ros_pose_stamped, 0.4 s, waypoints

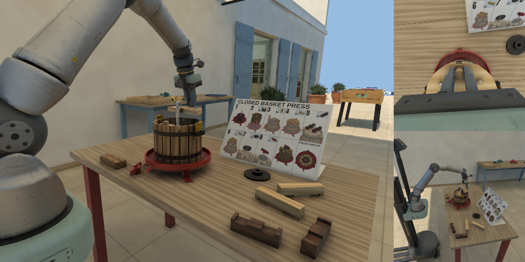R 667 142 259, 26 0 -97, 0 -100 0, 19. Base. Camera -27 -483 361, 74 63 -23, 65 -76 1
pose: {position: {x: 0.6666, y: 0.1419, z: 0.2592}, orientation: {x: 0.992, y: -0.001, z: 0.130, w: 0.002}}
gripper: {position: 0.0186}
base: {forward: 0.0000, left: 0.0000, turn_left: 0.000}

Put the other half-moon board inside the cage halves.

pose: {position: {x: 0.6480, y: 0.1421, z: 0.2393}, orientation: {x: 0.992, y: -0.001, z: 0.129, w: 0.002}}
gripper: {position: 0.0015}
